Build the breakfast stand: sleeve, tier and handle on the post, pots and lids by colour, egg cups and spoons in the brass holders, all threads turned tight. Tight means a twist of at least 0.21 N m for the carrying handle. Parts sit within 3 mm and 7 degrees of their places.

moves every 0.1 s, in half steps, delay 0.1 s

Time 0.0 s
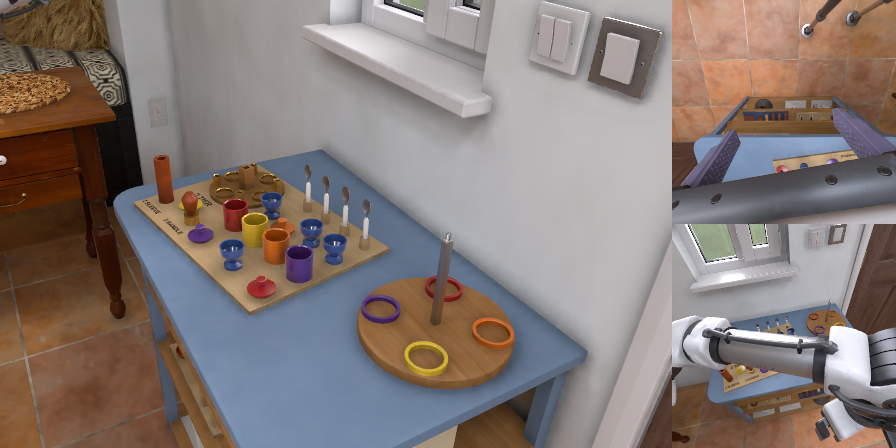C531 R392583408500600500432500573110e380539497

hold
B500499500
B501497500
B502493500
B502490500
B503486500
B504483500
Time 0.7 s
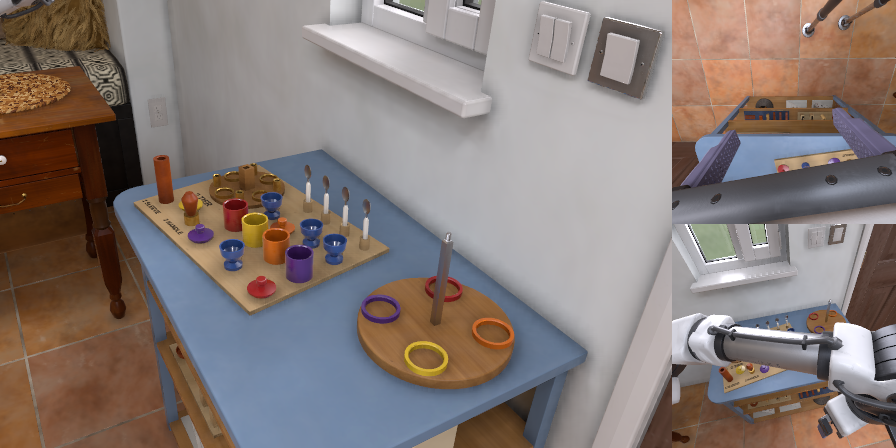C531 R395584406500600500432500573110e384539495

B505480500
B505477500
B505474500
B506471500
B507469500
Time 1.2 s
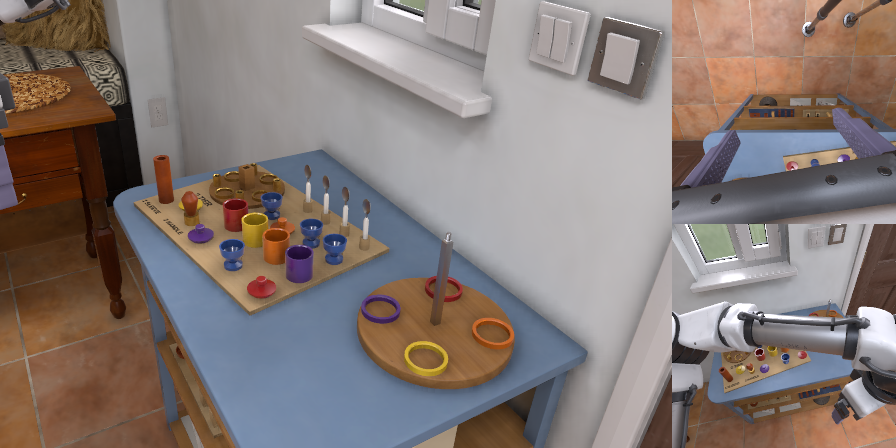C531 R403583400500600500432500573110e392539489

B508466500
B508464500
B509462500
B509460499
B509458499
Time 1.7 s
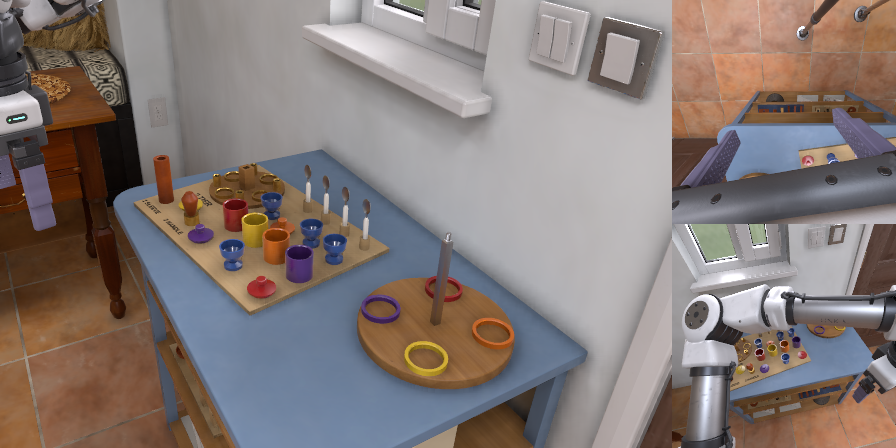C531 R420583388500600500432500573110e410539476

B509456500
B510455500
B511454500
B511453500
B510453500
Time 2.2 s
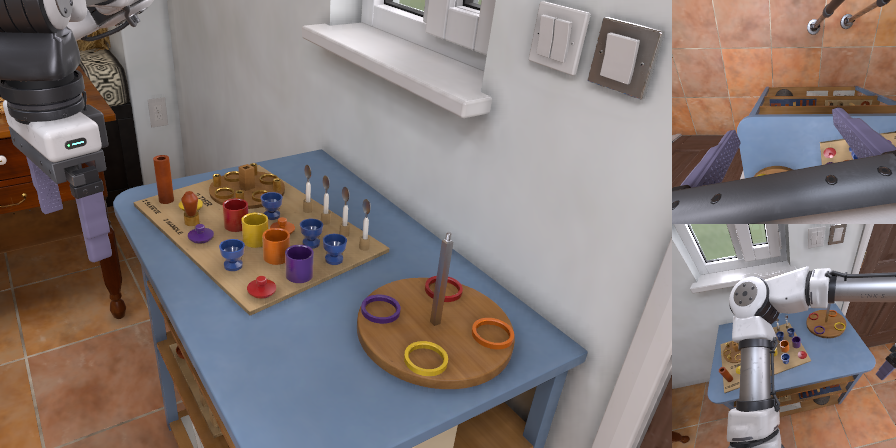C531 R440583375500600500432500573110e430539463

B510453500
B511453500
B511453500
B510453500
B510454500
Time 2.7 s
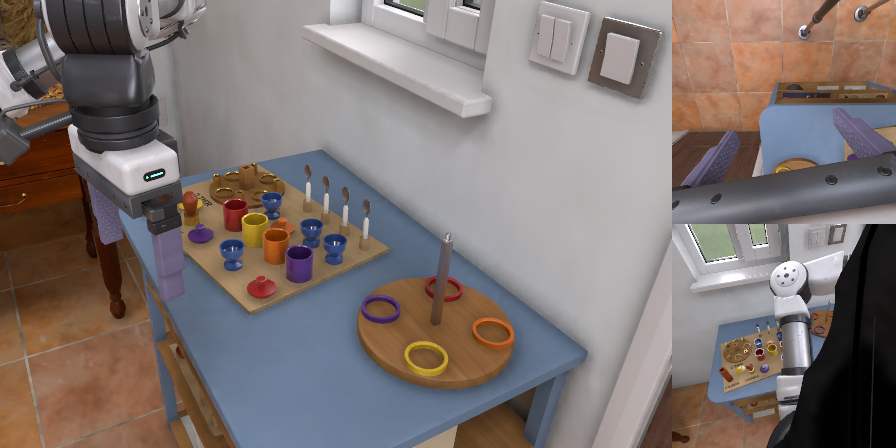C531 R460584361500600500432500573110e451539448

B510455500
B510456499
B509457500
B509459500
B509462500
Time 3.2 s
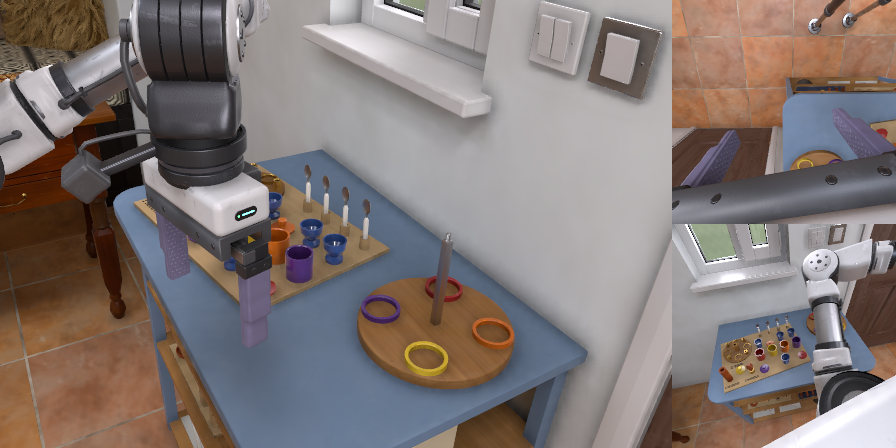C531 R480584347500600500432500573110e470539435

B508464500
B508466500
B507468500
B507470499
B506473500
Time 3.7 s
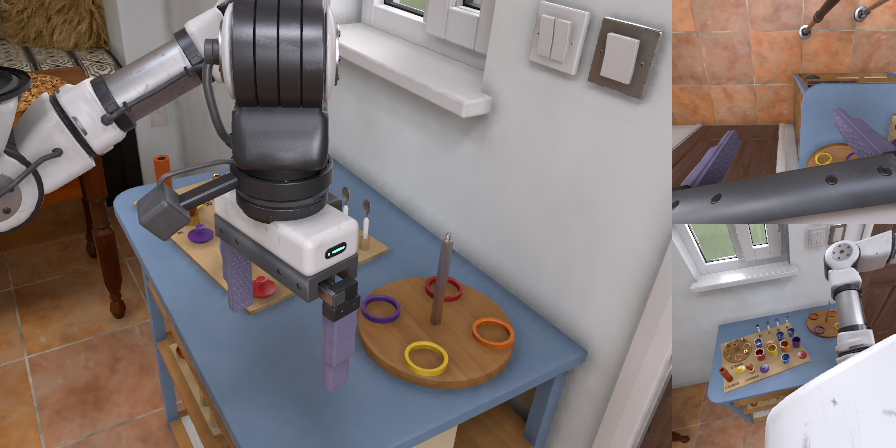C531 R495584336500600500432500573110e485539425

B505476500
B504480500
B504483500
B503486500
B503489500
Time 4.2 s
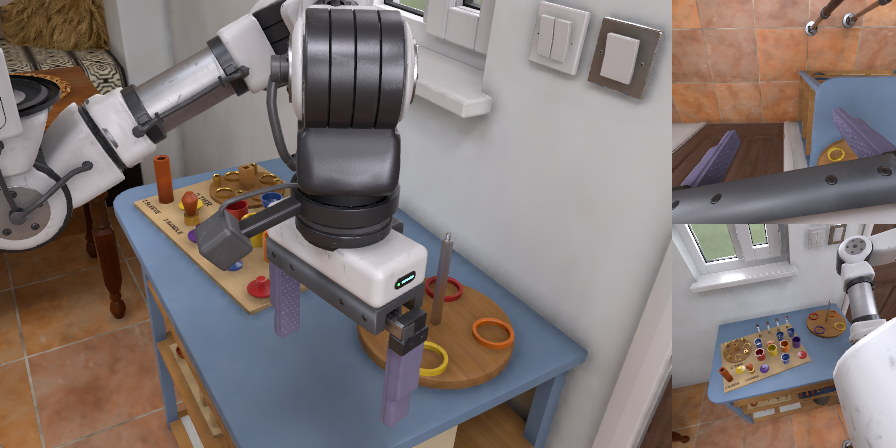C531 R504583330500600500432500573110e492539420

B502492500
hold
hold
hold
R492488519500500500460
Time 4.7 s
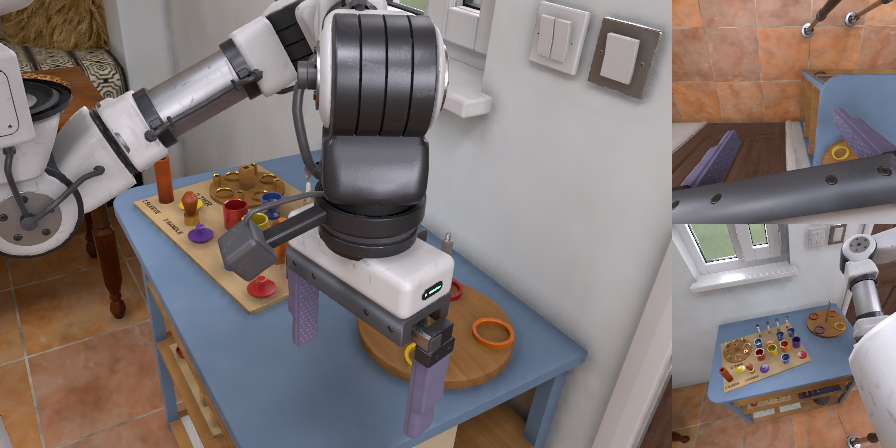C531 R507583328500600500432500573110e495539418

R482478542500500500460
R468480571500500500460
R458492590
R455504600
R453510605500500502460
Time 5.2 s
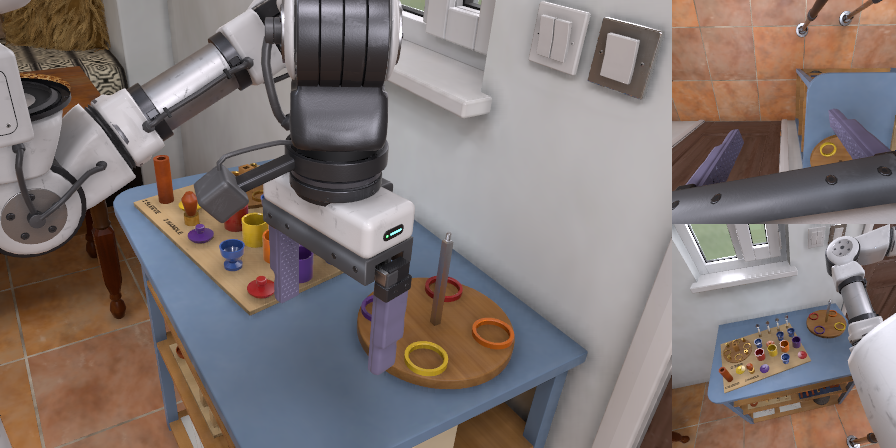C531 R499580344501600499432501573087e487541435

R451514605500500502465
R451516605
R453518603502498500500e418534590
R453520603e391516588
R453520603e369506584
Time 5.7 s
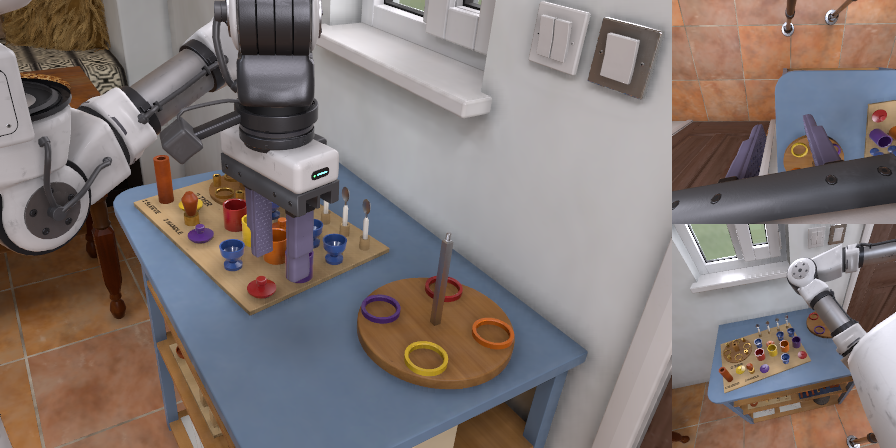C531 R488584368501600499431501573045e472549455

R453520603e356510575
R453520603e347516562
R453520603e338520549
R453520603e326514530
R453520603e316506508
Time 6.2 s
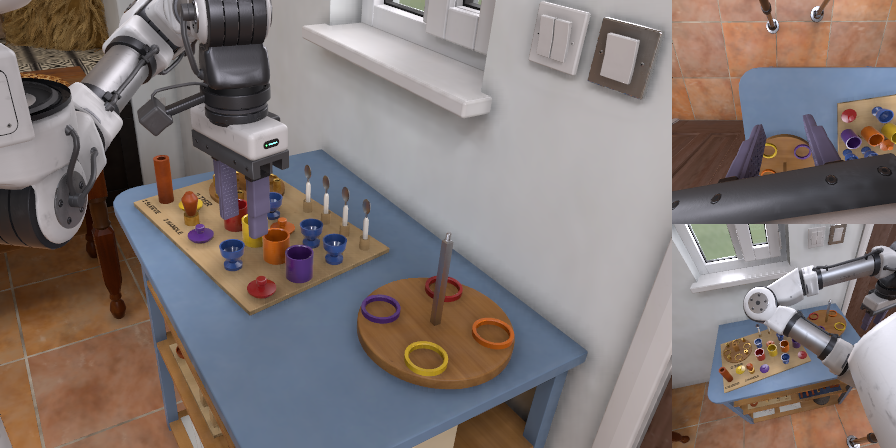C531 R475590397501600499431501573045e424553474

R453520603e316500486
R453520603e333510471
R453522601e346512458
R455522602e359508446
R455520602e374502439
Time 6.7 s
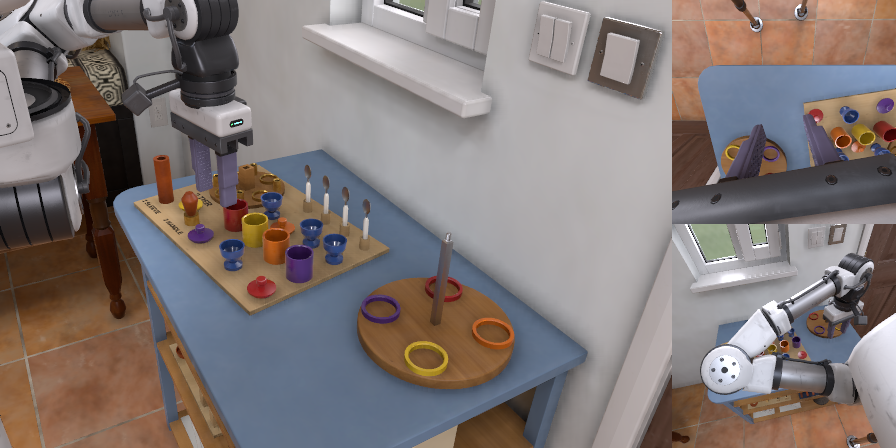C531 R462595424501600499431501573045e381556465

R453520603e394504437
R453520603e410496436
R455520604500498502500e429508450
R455520604e448518462
R455520602e456504462
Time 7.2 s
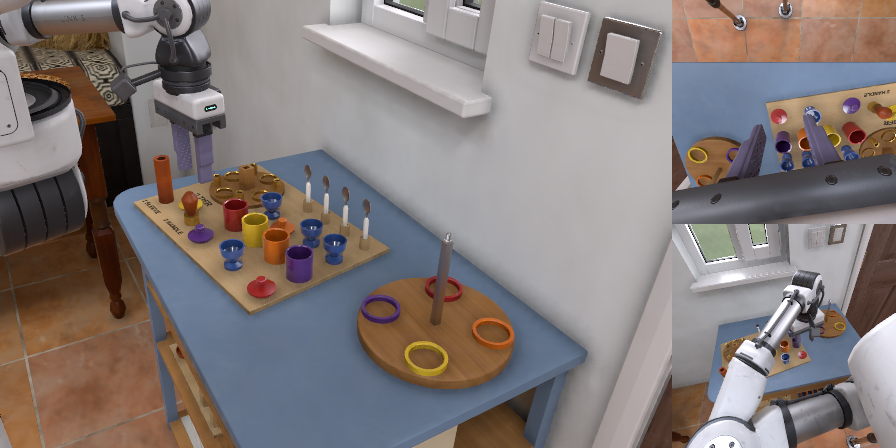C531 R451600447500600499431501572045e362557453

R455520602502500500500e463500465
R455520604e474512478
R455522604e485524491
R455522604e494524499
R457522604e498524504
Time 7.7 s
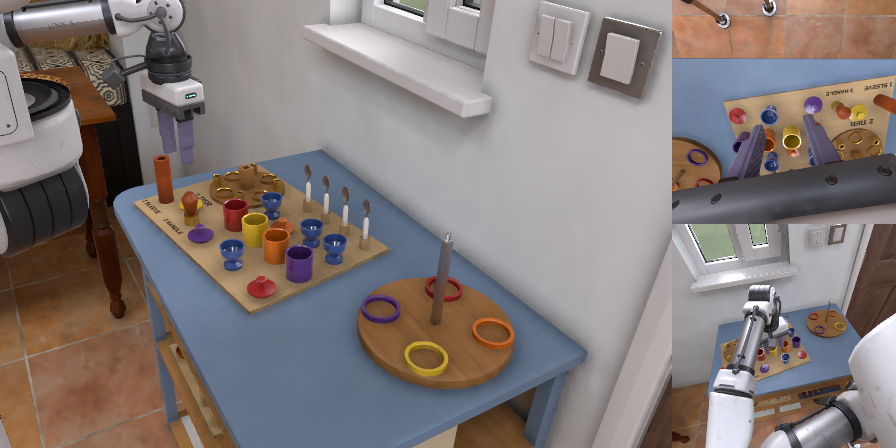C531 R437606476500600499431501572045e353562445

R457522604502498500500e503522508
R457524604e507518511
R457528602e511518515
R457530602e516516519
R459532602e520520524
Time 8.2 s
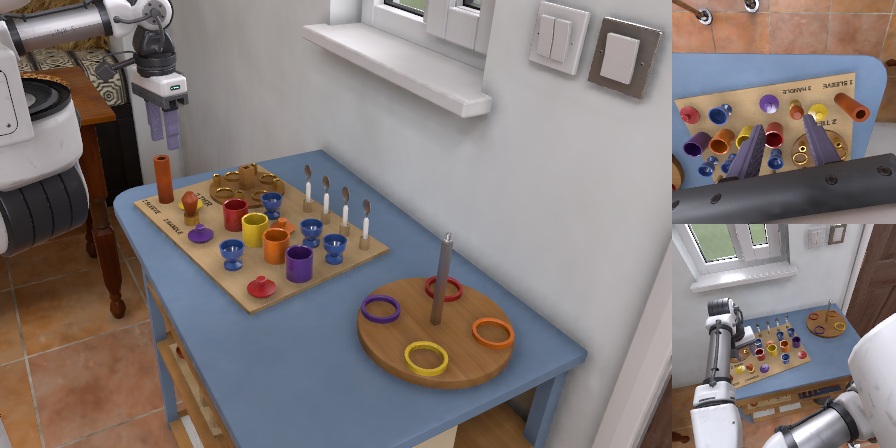C531 R425612503501600499430501572045e354568448

R461540600e527520530
R462546596e527520528
R467554583
R474556567
R488550543
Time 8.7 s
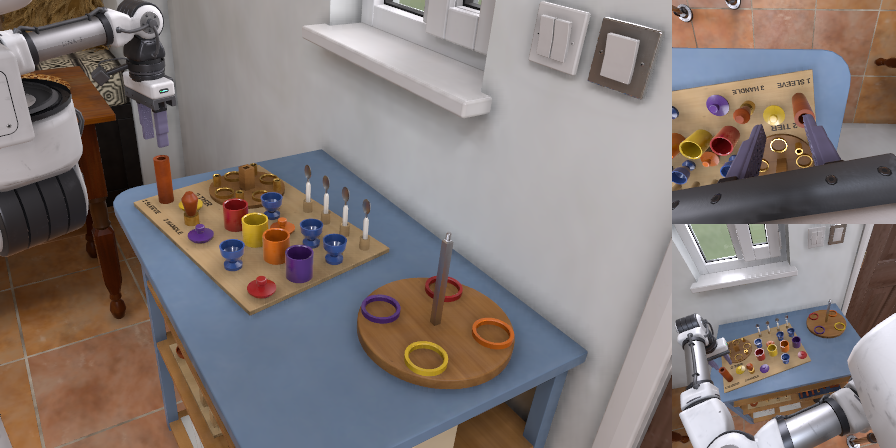C531 R415622524501600499430501572045e359572453

R498538522
R503520508
R502508502
hold
hold
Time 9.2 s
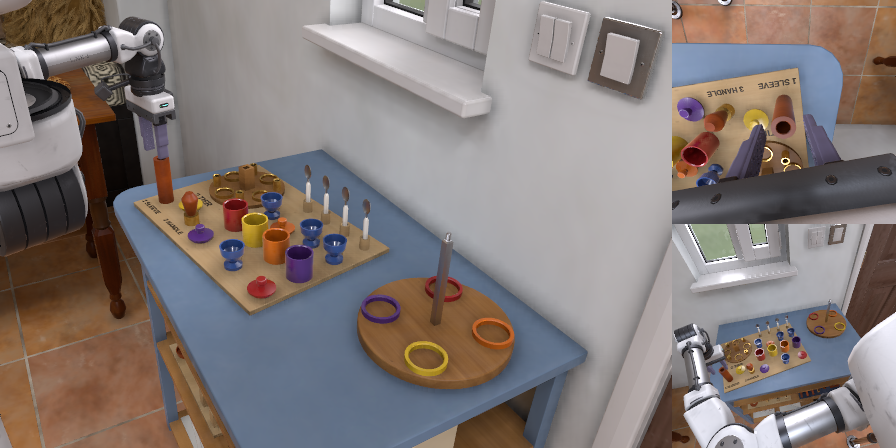C531 R413630530500600500430500572045e361577455

hold
hold
R506518503
R511532507500500500476
R509530505
R504514504
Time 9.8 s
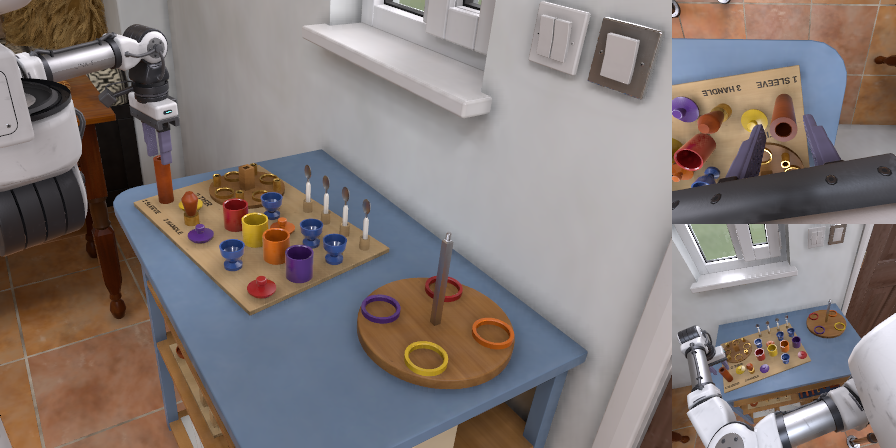C531 R414635531500600500430500572045e362580456

R502504500
Re500496500
R500502500
hold
hold
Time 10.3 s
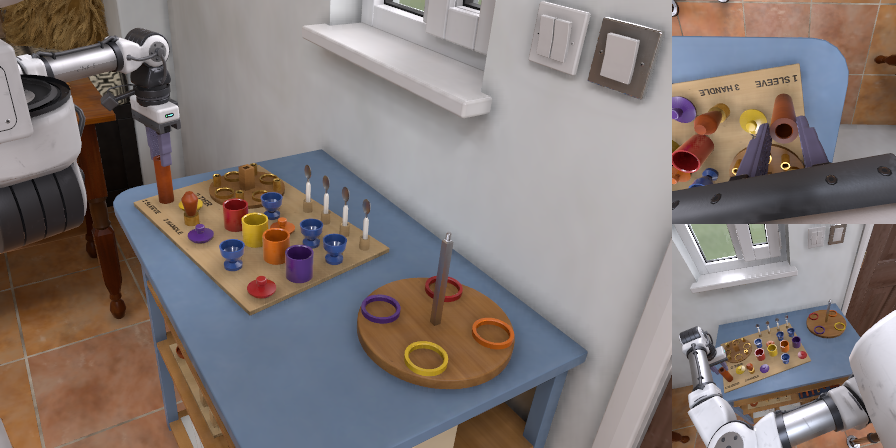C531 R415635531501600500430500572030e362579456

hold
R500476500
R504448498
R521424484e500458498
R541416466e504454502
R562424452e506460501
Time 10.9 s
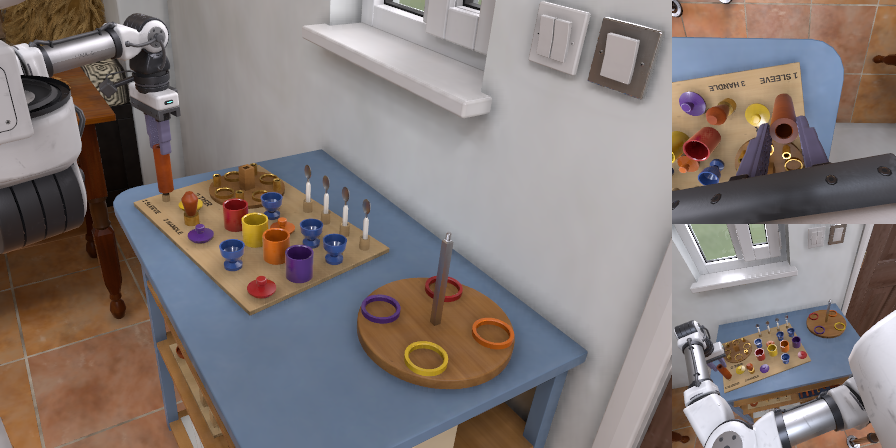C531 R417625529500600500430500571030e362572456

R575436443e510468505
R581454437500502500500e515476509
R583458436e519474510
R586466434e525474514
R588468434
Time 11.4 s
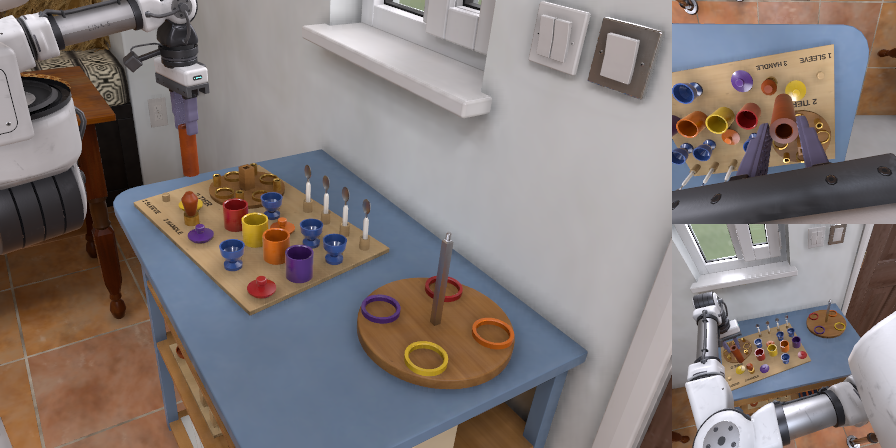C531 R437610514500600501431499572030e367565459

R588472432
R586474432e542480522
R588474432498502500500e548476524
R588472432e552474523
R588474432e556476523
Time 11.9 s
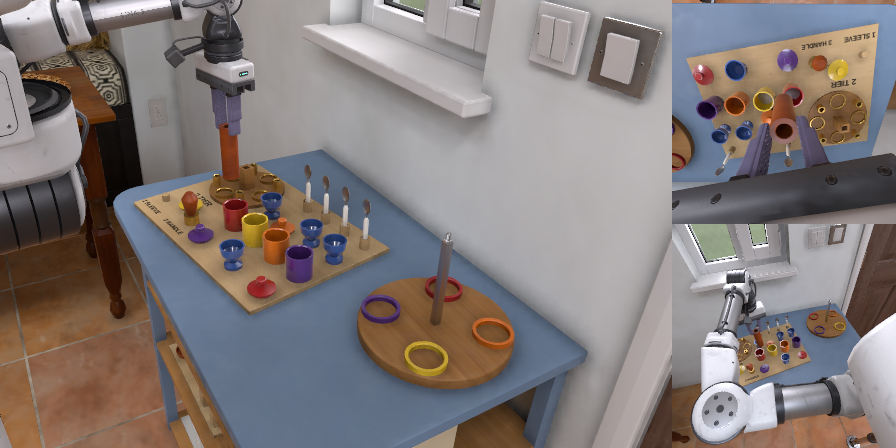C531 R460603496500600500431500573030e378559465

R588474432e562476523
R588474432e570474522
R588474434500502500500e572476520
R588474434e576474515
R586472434e579472511
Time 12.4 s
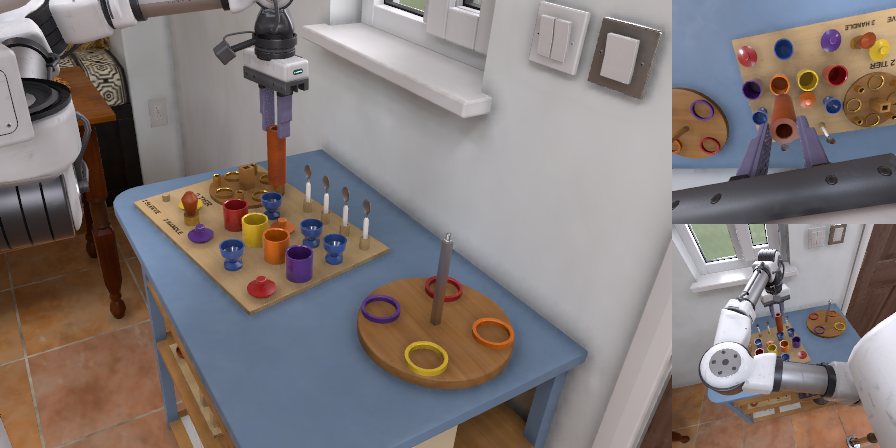C531 R484596479500600500432500573030e397552470

R586472432e583474509
R588474432500502498500e587474504
R588474432e590476500
R588474432e594474494
R588474432e595474487
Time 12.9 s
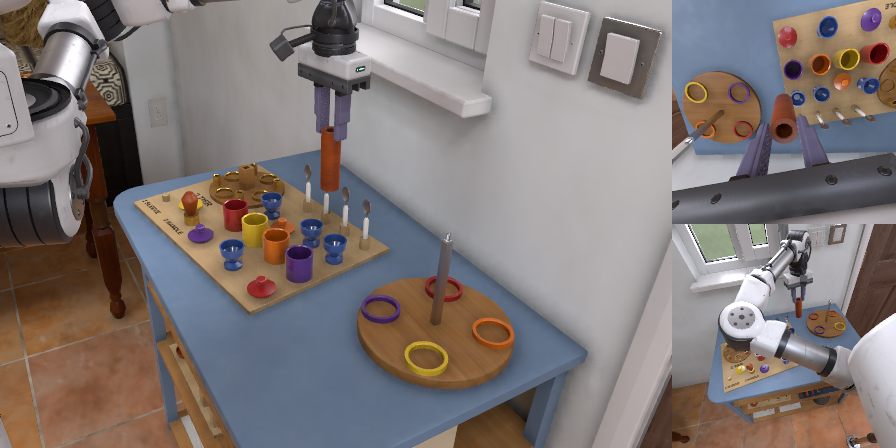C531 R507589461500600500432500574030e420545471

R588476432e597480483
R588478432500502500500e596482477
R588480432e598482471
R590482432e597486465
R588488432e593494464
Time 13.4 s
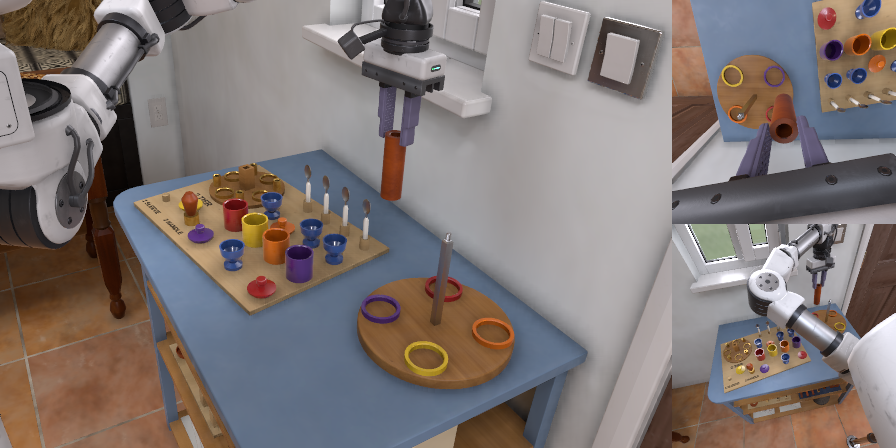C531 R527584445500600500433500574030e441541466

R577508441e581502467
R562524452e564510474
R538534473500502498500e535514489
R515532491
R500522500
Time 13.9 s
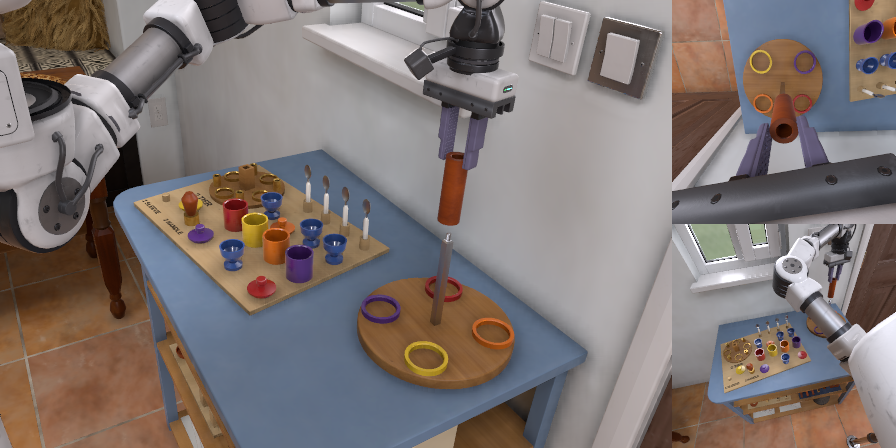C531 R545586432500600500433500575030e460542459

hold
hold
hold
R500502500
R500508500502500502500
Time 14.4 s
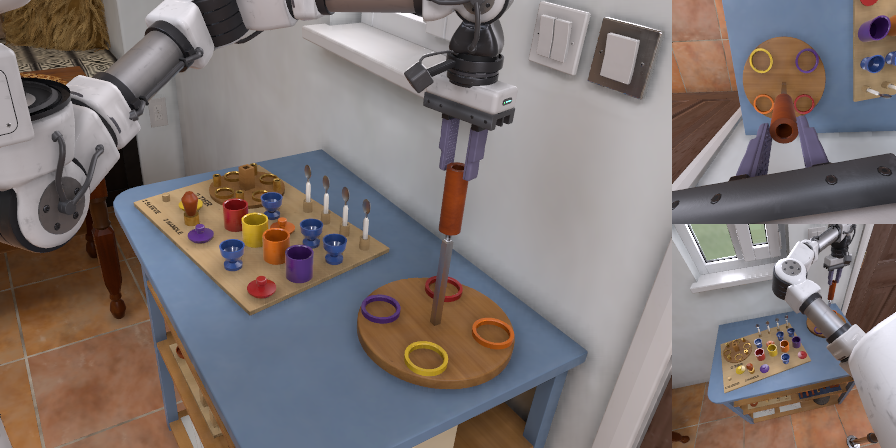C531 R545589432501600500434501575030e460543460

R500518500
R500524500
R498528500
R498530500
R500532500
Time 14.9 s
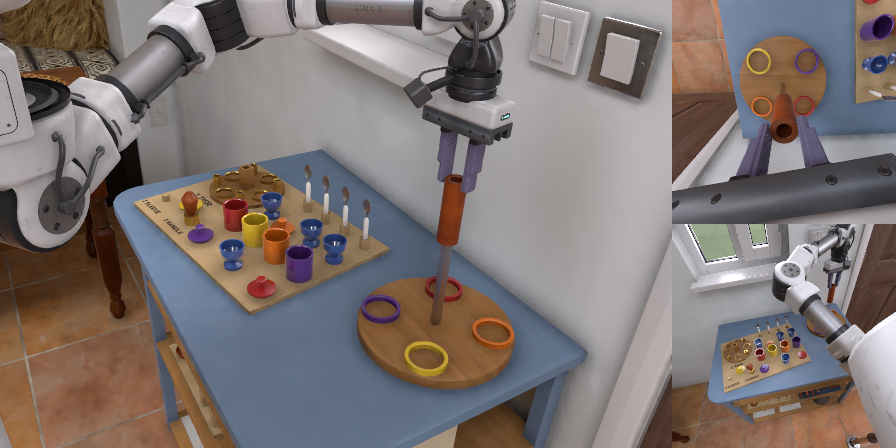C531 R545595432500600501434499575030e460546461

R500540500
R500558500e501522508
R500578500e501528510
R500592500e501538512
R500600500e505546512
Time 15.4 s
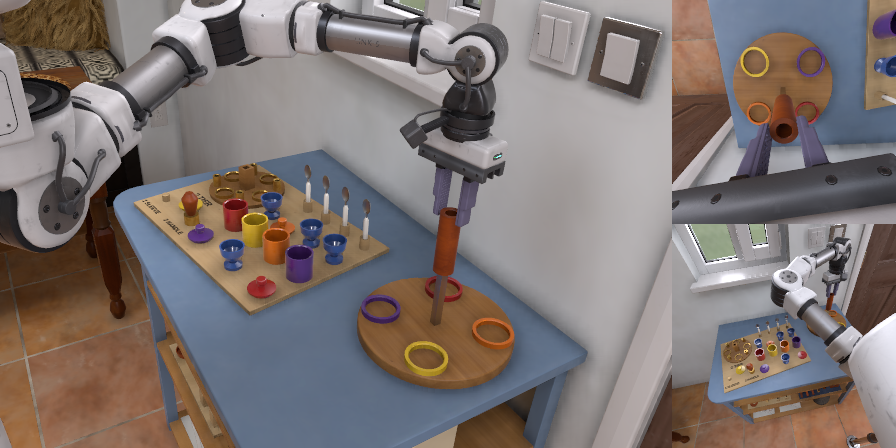C531 R545612432500600501434499575030e461553463

R500598500e505544510
R500590500
R500568500
R500546500500500500514
R500522500
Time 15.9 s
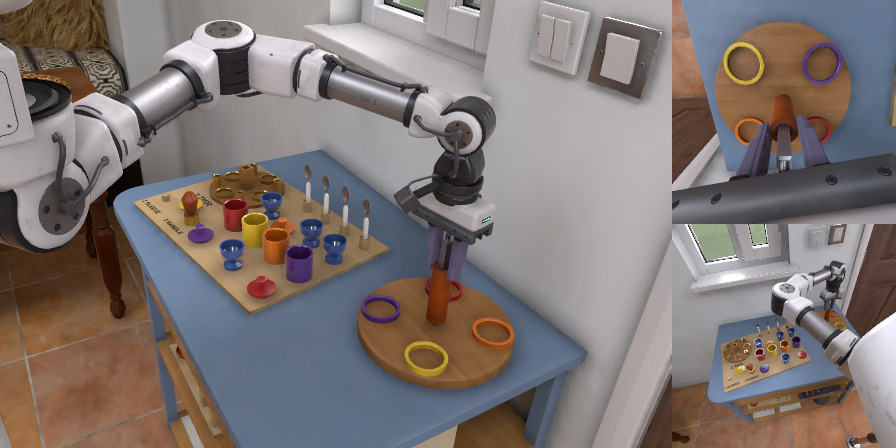C531 R546632432500600501434499575030e462563465

hold
hold
hold
hold
R500472500
R500444500e494468497
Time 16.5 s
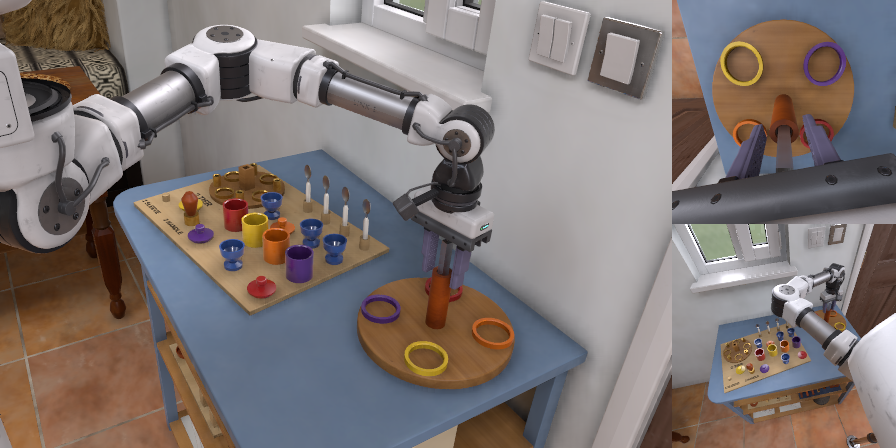C531 R546632432500600501434499575044e462563465

R500414500e490454495
R496398504500500500492e489450493
R485396517e476452498
R471410537e459460508
R453444562e439474519
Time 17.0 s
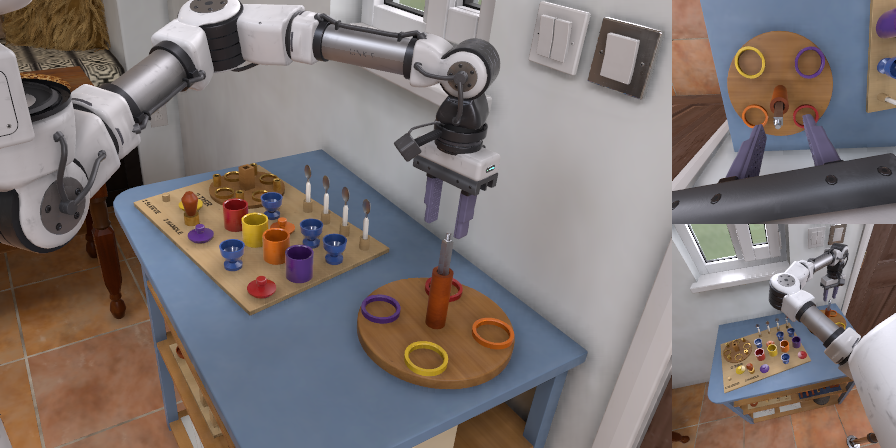C531 R544610434500600501434500575044e459553464

R439476580e424490529
R430502589e414504532
R430512591e414508528
R430520591e418512523
R432524590500502500500e422518521
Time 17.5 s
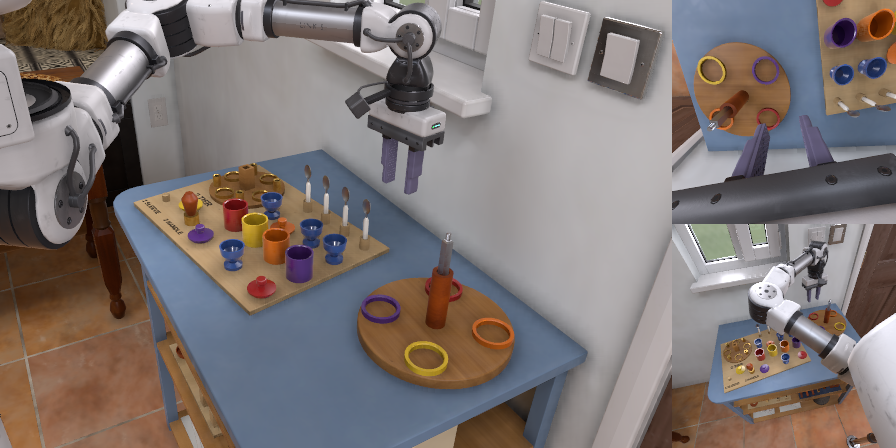C531 R525607457500600501434500575036e435551472

R432526588e423520517
R432526588e427520513
R432526588e430520508
R432526588e436522506
R432526588e436518502
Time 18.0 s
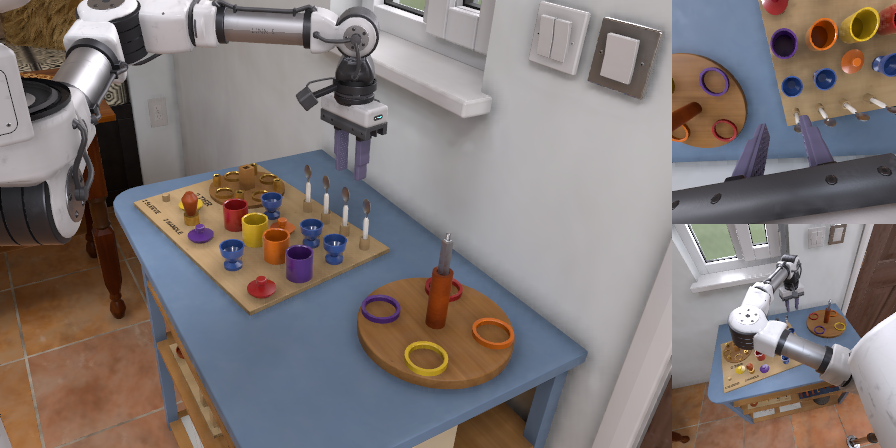C531 R509613478501600501435500576036e419555474

R432526588e442516499
R432526590500502500500e448520499
R432526590e454522498
R432526588e460518498
R432526588e464518497
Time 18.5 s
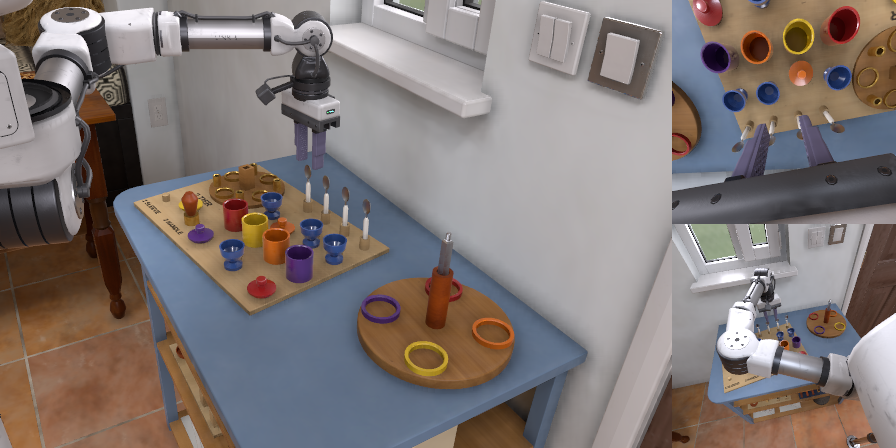C531 R489620503501600500435500576036e403562474

R432526588e472520499
R432526588e476520498
R432528588e480520498
R432530588500502500500e490522501
R433534586e494524501
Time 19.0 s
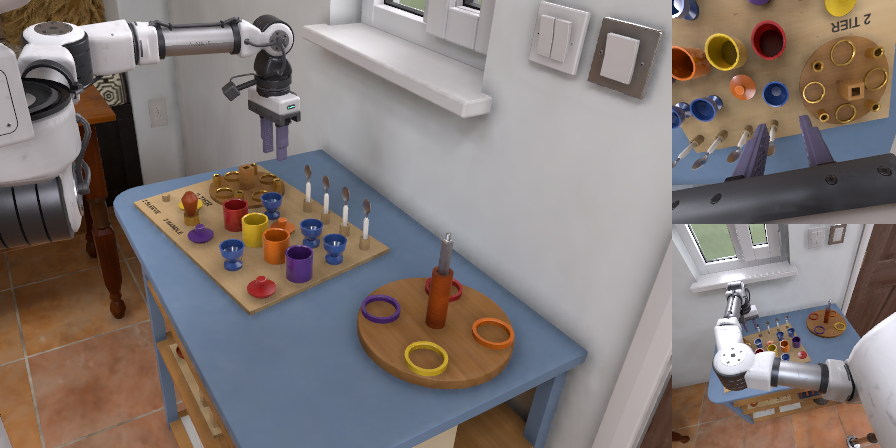C531 R471627526501600500436500576036e397567473

R435538584e502526504
R442542575e506526503
R451546563
R470542541
R484534524
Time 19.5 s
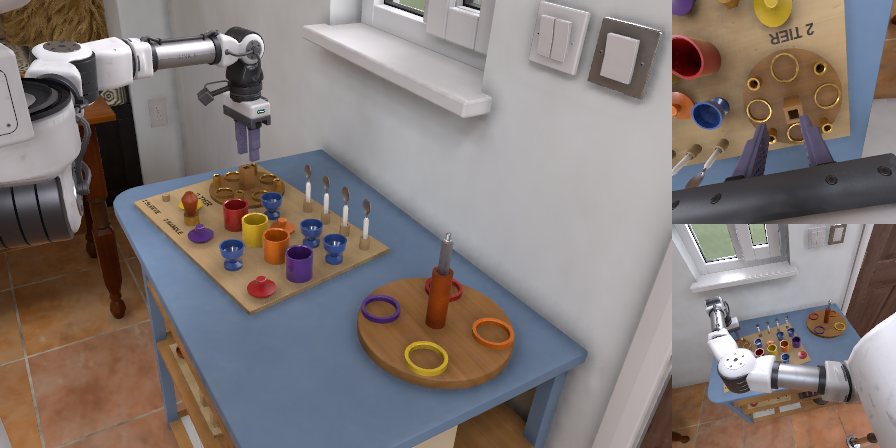C531 R457638544501600500436501577036e399575474

R495518509
R498506502
hold
hold
R500520500
R500538500
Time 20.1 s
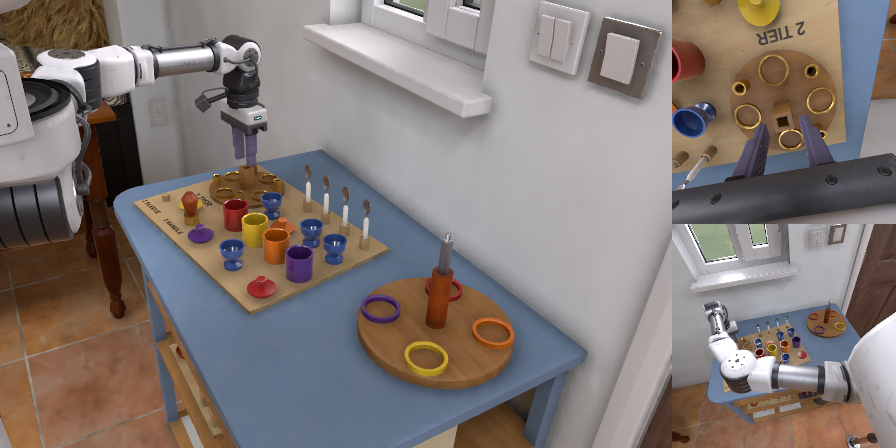C531 R456641545501600500436500577036e399577474

R500550498
R500544500500500500476
R500530500
R502514500e502500500
hold
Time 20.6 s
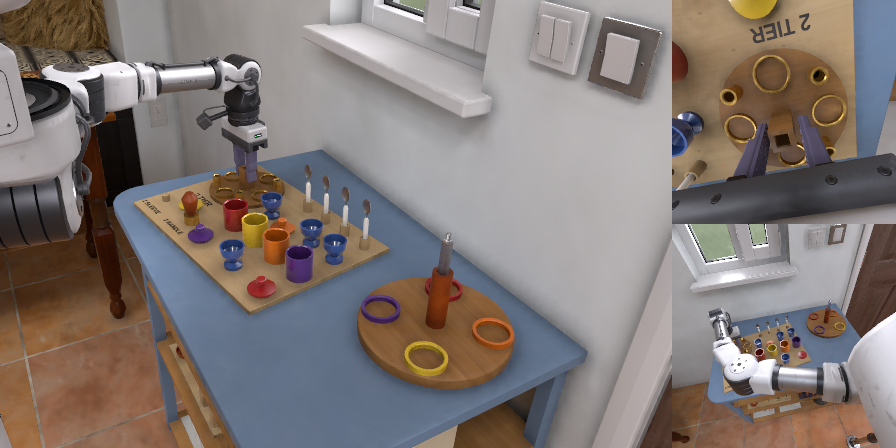C531 R456650545501600500436500577024e400581475

R500504500
hold
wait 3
R500478498
R502450498500502500500
R507414491502504500500
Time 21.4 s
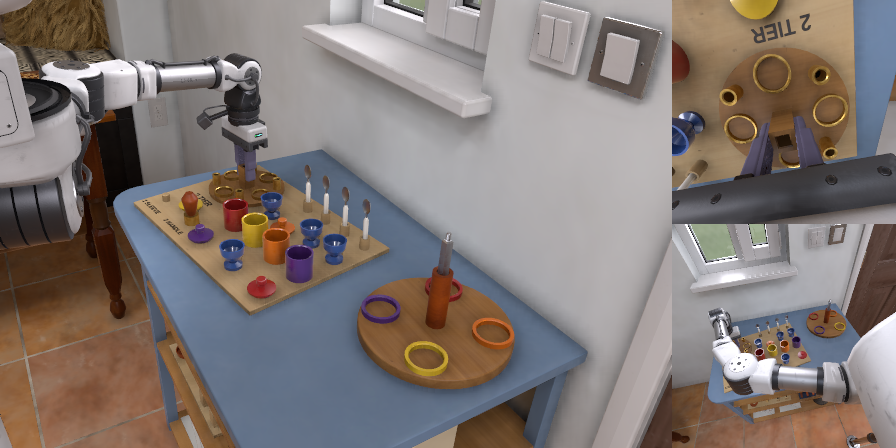C531 R456646545500600500436500577024e399579474

R514396481e492442497
R525394468500504500500e493436495
R536402455
R547416440500504500500
R554430429500504500500
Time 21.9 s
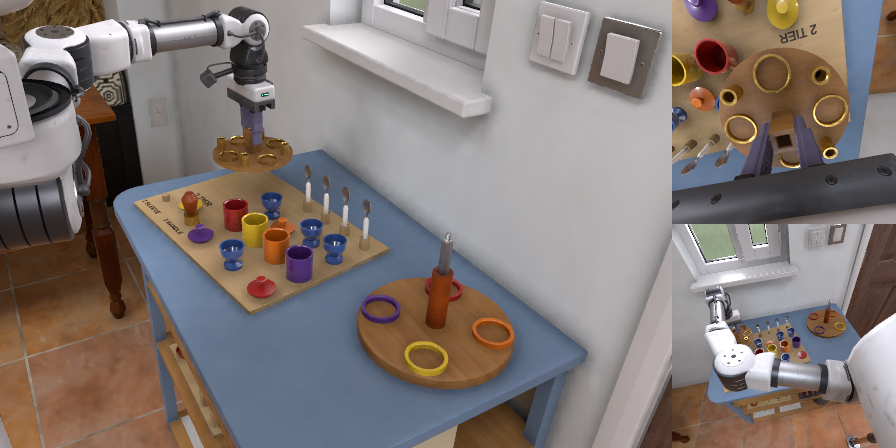C531 R464621535500600501439500579024e397565473

R561444420498504500500e506466495
R565456418498504500500e512468497
R567466414500504500500e518474500
R568474412500504500500e520480500
R568478412500504500500e526482502
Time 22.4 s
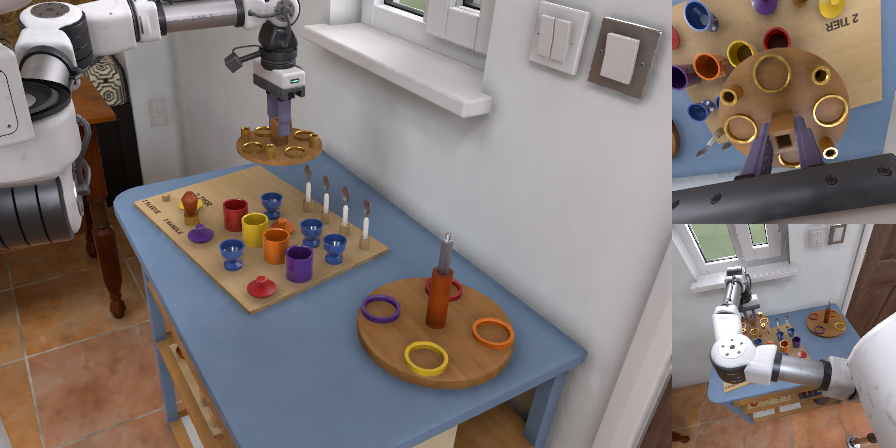C531 R479611516500600501441499581024e399559472

R568480412498504500500e532486503
R570480411498504500500e538484503
R568480412500504500500e544482502
R568478412500506498500e546480500
R568478412e550482500
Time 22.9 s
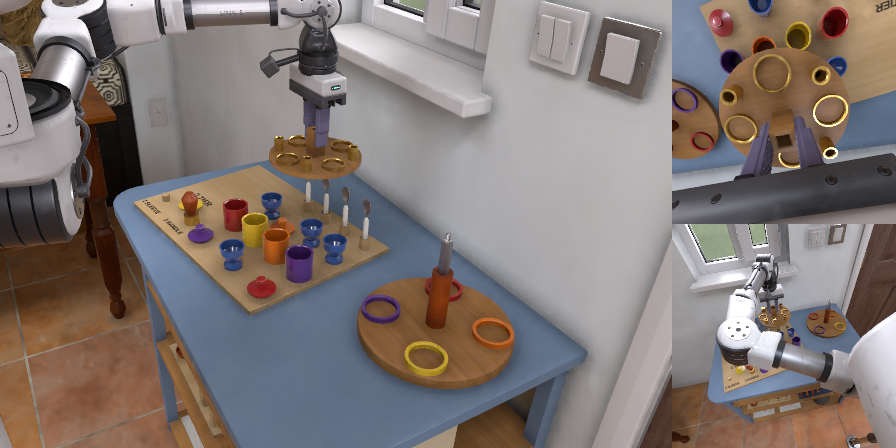C531 R499606491500600501445499583024e410553473

R568478412500504500500e558482499
R570480411500504500500e564482496
R570480409500504500500e568484494
R568480410500504500500e569484490
R568478412500504500500e571484488
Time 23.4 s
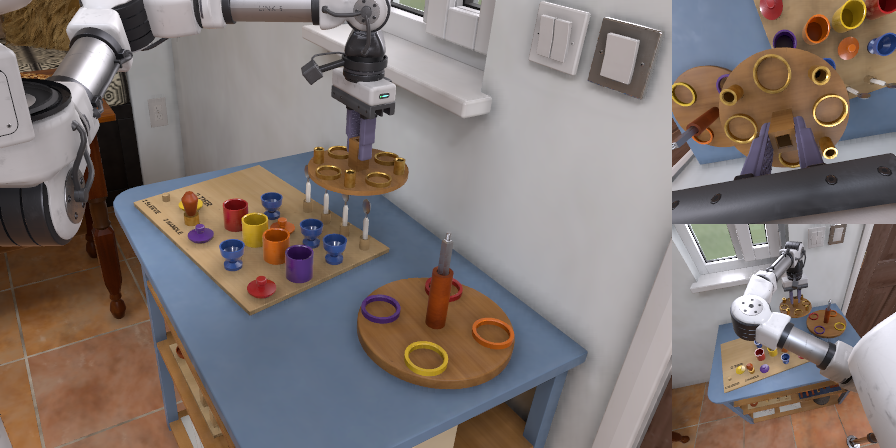C531 R517601468500600501448499585024e427549472

R568480412498504500500e575484483
R568480412498504500500e576486479
R568484412500504500500e578488475
R568488412500504498500e578492473
R568496412500504498500e580494469
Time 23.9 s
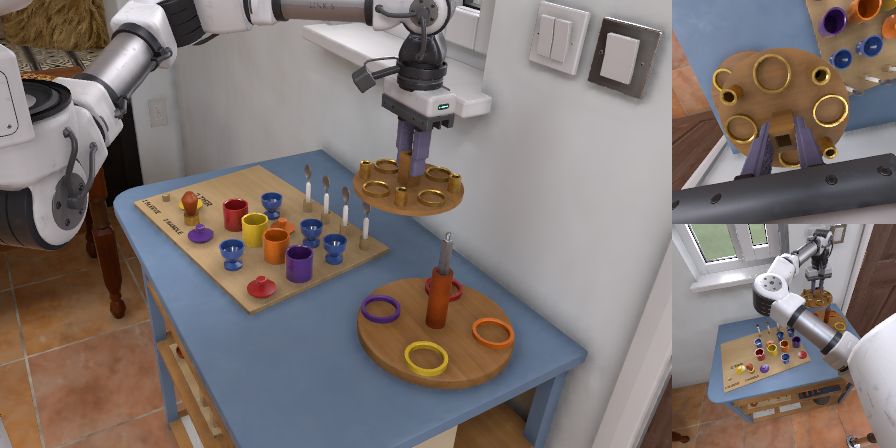C531 R535596445500600500451500587024e447545466

R559512422500504500500e572504471
R547528438500504500500e558512477
R527536465e533516489
R511534487
R500520500
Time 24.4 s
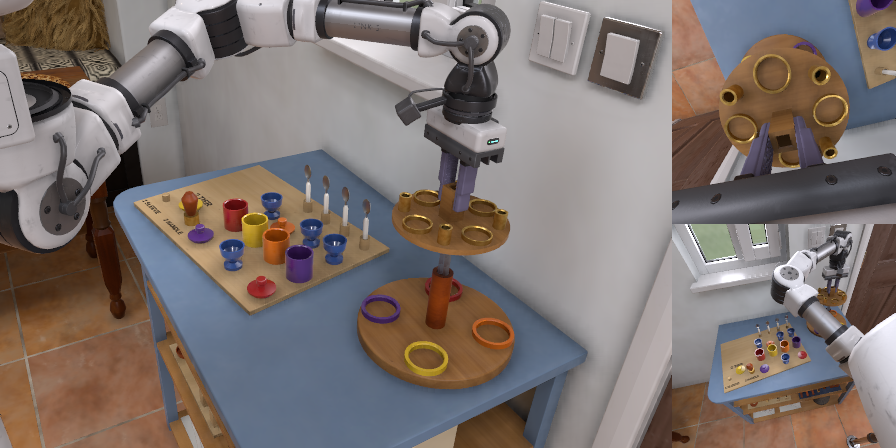C531 R546603432500600500453500588024e460548462

hold
hold
hold
R500502500
R500508500
R500514500
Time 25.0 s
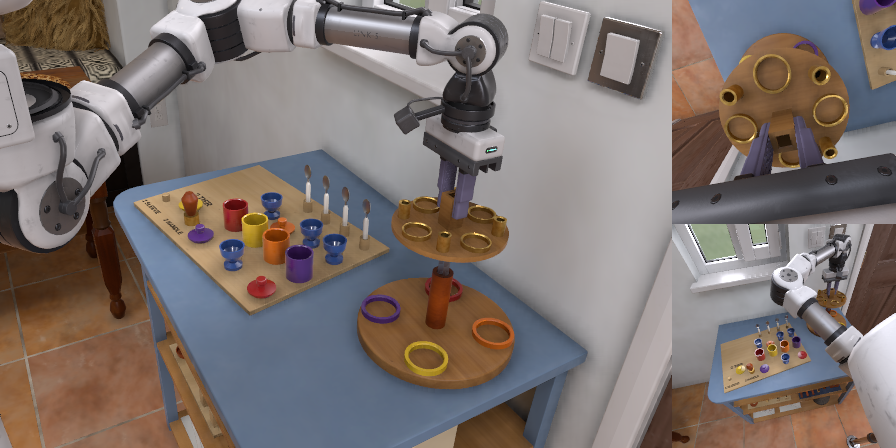C531 R545605432500600500453500588024e460549462

R500516500
R500516500
R500516500
R500518500
R500520500
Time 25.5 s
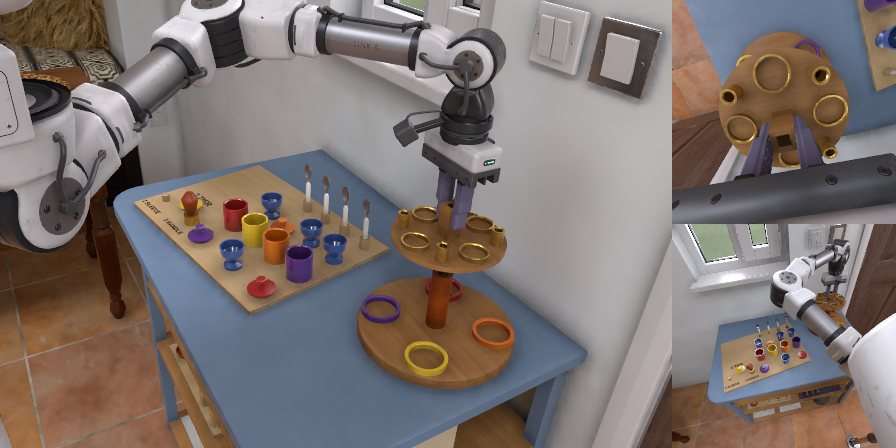C531 R546609432500600500453500588024e460552463

R498524500
R498526500e496508504
R500528500e500506502
R500528500
R500530500500500500500
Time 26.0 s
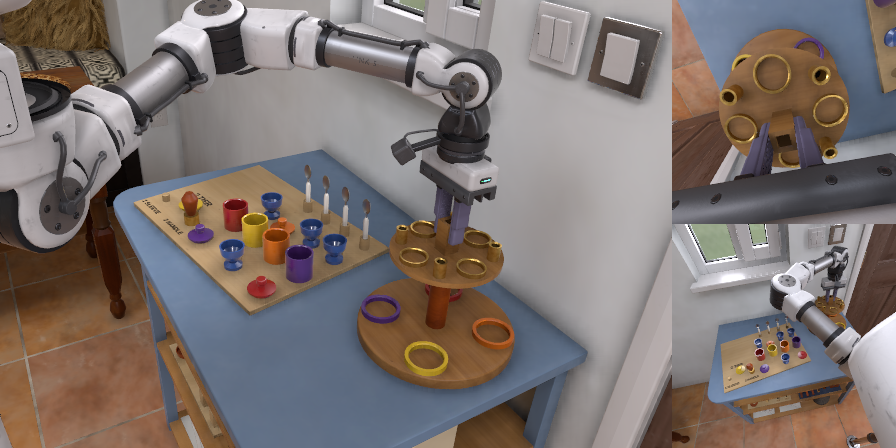C531 R546616432501600500453500588024e460554464

R498528500
R498526500
R500524500
R500516500
hold
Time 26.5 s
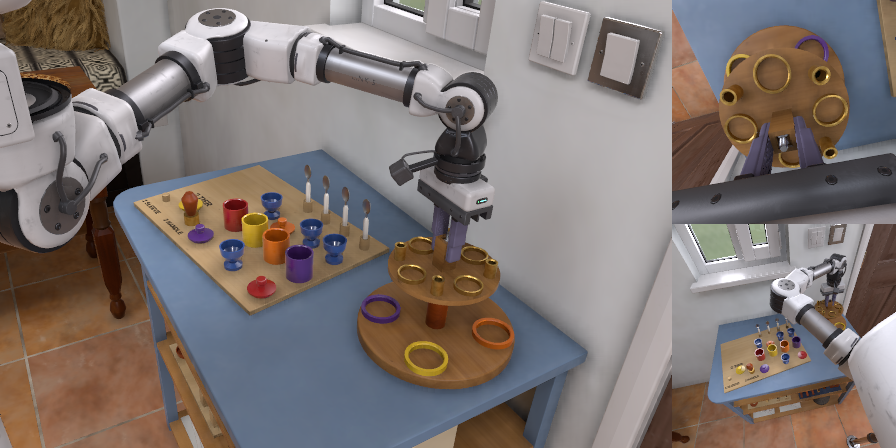C531 R546623432501600500453500588024e461558465

hold
R498502500500500500513
hold
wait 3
R500500500
hold
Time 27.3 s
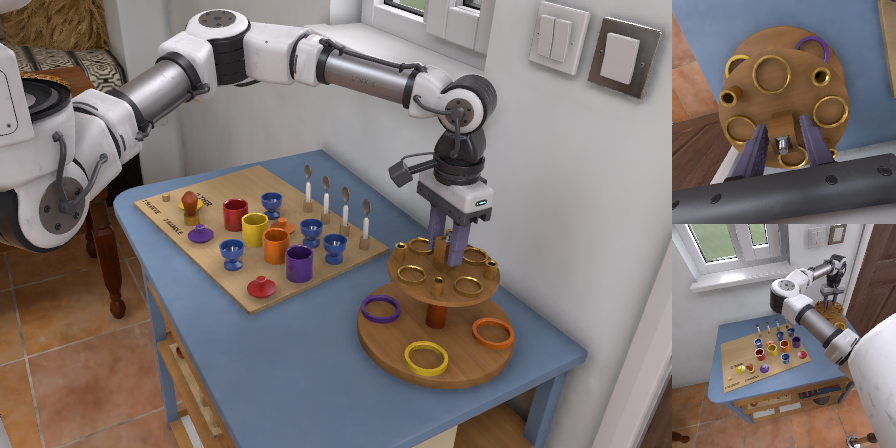C531 R545623432501600500453500588037e460558465

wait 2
R500474500
R498448502500498500509e493470495
R493420507500494500500e484456495
R479412514500490500500e472452499
R453430532500486500500e445462513
